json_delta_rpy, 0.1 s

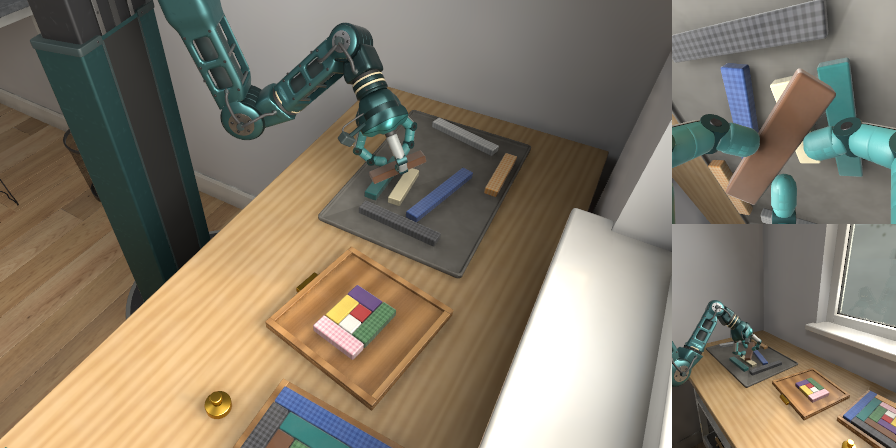R 491 12 844, 34 2 -94, -53 83 -17, 34, tips 0 -28 137, 21 12 135, -21 12 135. Base. Camera 634 -785 1473, -23 67 -70, 95 32 0

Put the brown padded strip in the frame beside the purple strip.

{"arm": {"position": {"x": 3.2, "y": -24.3, "z": 0.1}, "rotation": {"roll": 0.7, "pitch": -0.1, "yaw": -5.1}, "grip": 0.13}}
